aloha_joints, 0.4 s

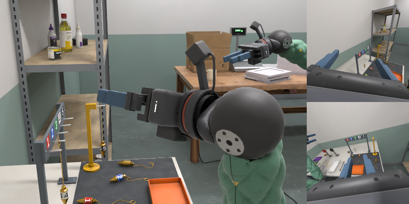R joints 42 64 -28 128 -97 39 4, 706 -234 420, 61 75 -25, 77 -64 -6, 32. L joints 34 4 34 137 42 -96 142, 662 432 452, 97 -24 -7, -25 -92 -31, 110. Torso joints 691. Camera 370 860 609, 49 -82 -29, -86 -51 0
[0.592, 0.068, 0.601, 2.388, 0.732, -1.668, 2.477, 1.00, 0.724, 1.123, -0.481, 2.237, -1.688, 0.681, 0.074, 0.30, 0.691]

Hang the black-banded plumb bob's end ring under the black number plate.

[0.591, 0.067, 0.602, 2.391, 0.733, -1.669, 2.477, 1.00, 0.995, 0.894, -0.693, 2.042, -1.818, 1.062, 0.162, 0.30, 0.691]
